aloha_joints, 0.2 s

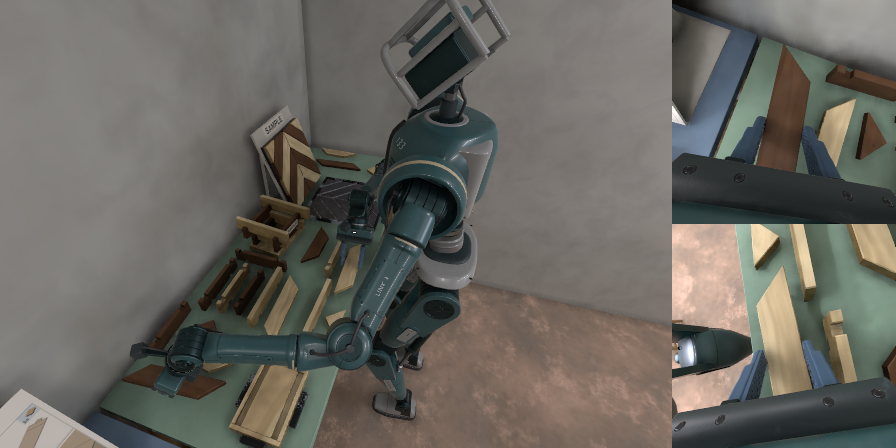R joints 28 19 -76 120 -143 77 -6, 232 81 53, -1 48 -88, 100 2 0, 47. L joints 19 51 0 68 -126 63 -13, 524 580 82, 52 4 -85, 9 -100 1, 47. Torso joints 455. Base. Camera 41 801 837, 24 -73 -64, -95 -31 -2
[0.329, 0.883, 0.004, 1.182, -2.193, 1.105, -0.232, 0.43, 0.496, 0.325, -1.329, 2.090, -2.501, 1.350, -0.108, 0.43, 0.455, 0.000, 0.000, 0.000]

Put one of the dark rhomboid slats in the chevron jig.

[0.328, 0.884, 0.004, 1.184, -2.193, 1.106, -0.231, 0.35, 0.536, 0.309, -1.301, 2.155, -2.456, 1.432, -0.074, 0.35, 0.455, 0.000, 0.000, 0.000]
